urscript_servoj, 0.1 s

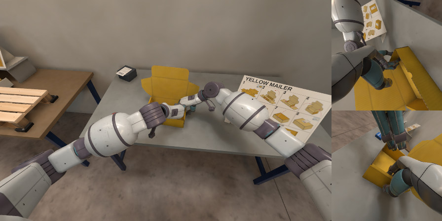R joints 59 36 -53 88 80 -62 -50, 706 -85 843, 9 4 -100, 15 99 6, 10, tips 21 45 151, 31 75 154, 6 76 153. L joints 48 34 -56 123 12 -61 -33, 646 5 955, 80 21 -56, -16 98 13, 39, tips 21 -28 153, 29 -88 155, 5 -88 154. Torso joints 526. Base. Head 3 49. Camera 158 5 1497, 65 4 -76, 6 -100 0
servoj([1.0317, 0.6265, -0.9222, 1.5436, 1.3936, -1.0742, -0.8734]) # right
rq_move(234) # right
set_thumb([0.021, 0.045, 0.151]) # right
set_index([0.031, 0.075, 0.154]) # right
set_middle([0.006, 0.076, 0.153]) # right
servoj([0.8454, 0.6011, -0.9731, 2.1542, 0.2106, -1.0721, -0.5705]) # left
rq_move(171) # left
set_thumb([0.021, -0.028, 0.153]) # left
set_index([0.029, -0.088, 0.155]) # left
set_middle([0.005, -0.088, 0.154]) # left
set_torso([0.526])
set_base([0.000, 0.000, 0.0000])
set_head([0.0604, 0.8594])

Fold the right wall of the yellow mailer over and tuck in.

servoj([1.0303, 0.6256, -0.9221, 1.5408, 1.3957, -1.0732, -0.8771]) # right
rq_move(254) # right
set_thumb([0.024, 0.065, 0.143]) # right
set_index([0.030, 0.056, 0.146]) # right
set_middle([0.006, 0.066, 0.148]) # right
servoj([0.7718, 0.5653, -1.0212, 2.1659, -0.0709, -1.0320, -0.5463]) # left
rq_move(170) # left
set_thumb([0.021, -0.029, 0.153]) # left
set_index([0.029, -0.087, 0.155]) # left
set_base([0.000, 0.000, -0.0007])
